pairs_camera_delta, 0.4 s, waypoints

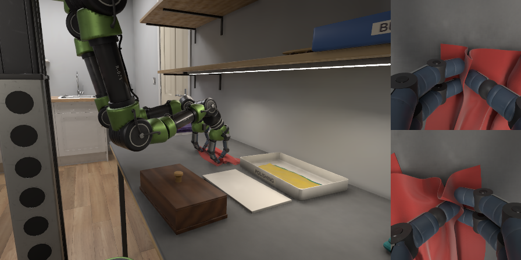R 99 126 1042, -1 98 20, -90 8 -42, 0, tips 0 -4 145, 12 7 145, -12 6 147. L 25 94 1202, -1 98 20, 90 -8 42, 0, tips 0 17 143, 12 0 145, -12 2 145. Base. Camera 1147, 1 -98 -20

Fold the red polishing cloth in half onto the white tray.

R: position x=+2 y=-19 z=-3 rotation rx=+0.4 ry=+0.2 rz=-1.0 thumb thumb_x=+0 thumb_y=+22 thumb_z=-13 index index_x=+0 index_y=-16 index_z=-8 middle middle_x=+0 middle_y=-20 middle_z=-10 | L: position x=+0 y=-19 z=-4 rotation rx=+0.3 ry=+0.2 rz=-0.9 thumb thumb_x=+0 thumb_y=-20 thumb_z=-9 index index_x=+0 index_y=+14 index_z=-8 middle middle_x=+0 middle_y=+16 middle_z=-10 | base forward=+0 left=+0 turn_left=+0.0
